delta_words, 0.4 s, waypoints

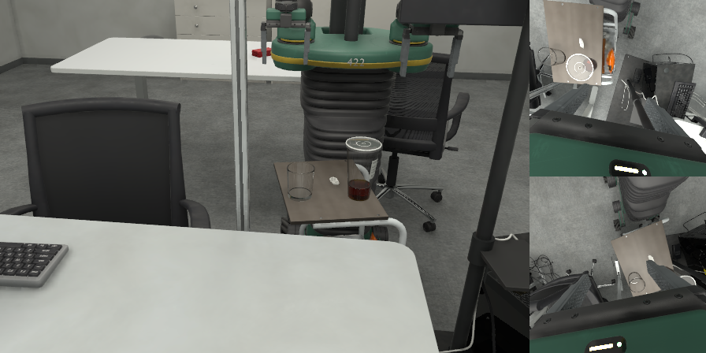R 61 352 1492, 0 100 0, 100 0 -4, 110. L 421 333 1287, 0 100 0, 100 0 -5, 110. Base. Camera 1390, 0 44 90, 100 0 0

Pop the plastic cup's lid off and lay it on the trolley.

R left 2 away 1 L left 2 up 1 away 1 B488441560
